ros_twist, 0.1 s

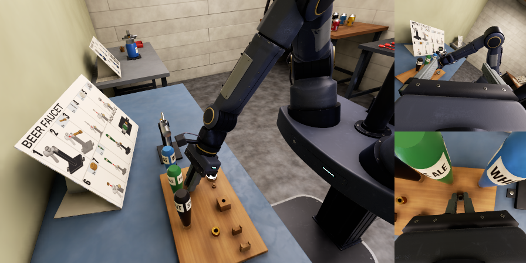R 536 -74 830, 47 8 -88, 17 -99 0, 16. L 321 233 1191, 32 -95 -7, -84 -31 44, 110. Base. Camera 610 324 1320, -21 -78 -59, -95 31 -7

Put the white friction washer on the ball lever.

right_twist: {linear: {x: -0.001, y: -0.003, z: 0.097}, angular: {x: 0.00, y: 0.00, z: 0.00}}
right_gripper: {position: 0.000}
left_twist: {linear: {x: 0.000, y: 0.000, z: 0.000}, angular: {x: 0.00, y: 0.00, z: 0.00}}
left_gripper: {position: 0.110}
cmd_vel: {linear: {x: 0.000, y: 0.000}, angular: {z: 0.00}}
